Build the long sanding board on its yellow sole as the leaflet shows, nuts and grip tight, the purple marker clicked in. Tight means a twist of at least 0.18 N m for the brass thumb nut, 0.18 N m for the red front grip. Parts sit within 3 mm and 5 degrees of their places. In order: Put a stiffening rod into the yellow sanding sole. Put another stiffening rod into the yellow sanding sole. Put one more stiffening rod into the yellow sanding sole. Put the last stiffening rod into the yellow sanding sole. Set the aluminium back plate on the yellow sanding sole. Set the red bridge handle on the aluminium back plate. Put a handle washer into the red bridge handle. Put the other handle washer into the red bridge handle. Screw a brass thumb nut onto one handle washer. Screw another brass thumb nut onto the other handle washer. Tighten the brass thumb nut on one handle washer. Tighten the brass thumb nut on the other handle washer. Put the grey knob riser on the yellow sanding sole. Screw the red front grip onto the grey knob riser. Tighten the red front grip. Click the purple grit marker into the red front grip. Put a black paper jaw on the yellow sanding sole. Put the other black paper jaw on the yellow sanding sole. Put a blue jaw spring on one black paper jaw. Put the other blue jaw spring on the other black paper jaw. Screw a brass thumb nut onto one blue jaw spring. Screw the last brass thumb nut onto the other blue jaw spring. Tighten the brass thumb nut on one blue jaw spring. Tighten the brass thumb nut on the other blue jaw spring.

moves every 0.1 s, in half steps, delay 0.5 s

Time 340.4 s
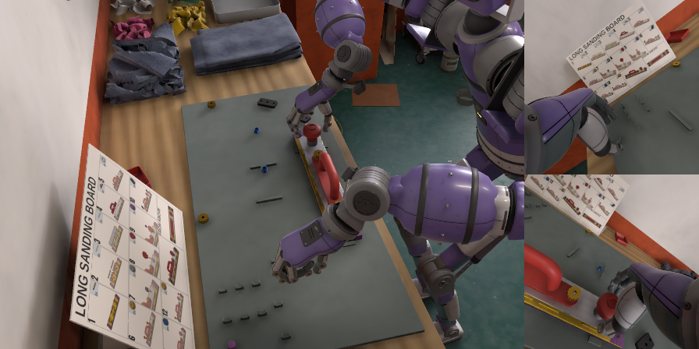C545 R518709501501600501402501478057t515510624i524582625m506582625r490541563e535629572 L505692378500600500598500519038t515480624i524427625m506427625r490460566e602640365

R496498500497444501500e499484493
R496498498498450499500e495520502
R498500499500448500500e492548507
R500500500500436500500e491572511
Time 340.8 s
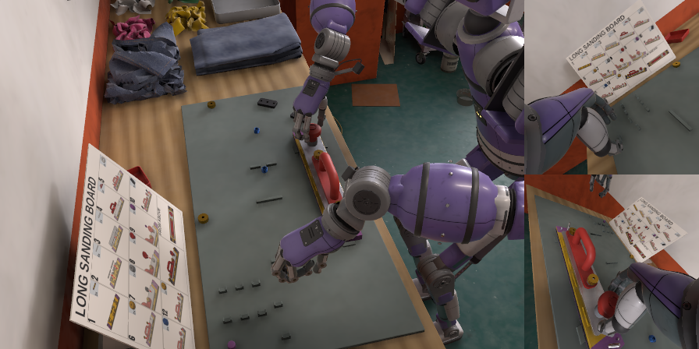C545 R519710501500600501441501419056t515511624i523582625m506582625r490540566e546630587 L505692378500600500598500519038t515480624i524427625m506427625r490460566e602640365

R500500500500422500500e483580499 Le501504498
R503500499498412499500
R503500499498400499500
R503502499500392500500
